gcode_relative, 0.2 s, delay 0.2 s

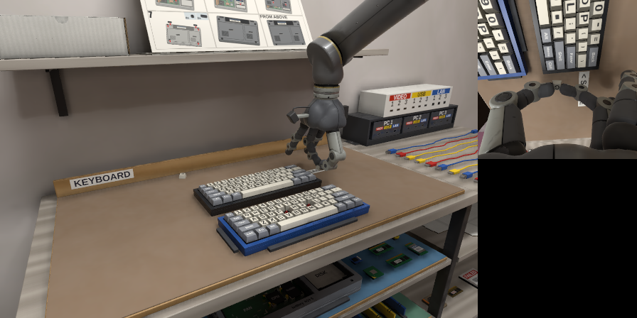R 523 -347 59, 1 -1 -100, 86 -51 1, 8, tips 0 -17 158, 30 117 163, 0 14 161, -30 113 167. Base. Camera 203 349 352, 61 -71 -35, -76 -65 -2

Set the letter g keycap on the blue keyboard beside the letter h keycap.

G91 G1 X-5.5 Y35.2 Z2.1 A0.4 B-0.4 C16.6 S0.0
M100 (index) 0.0 1.6 -2.3
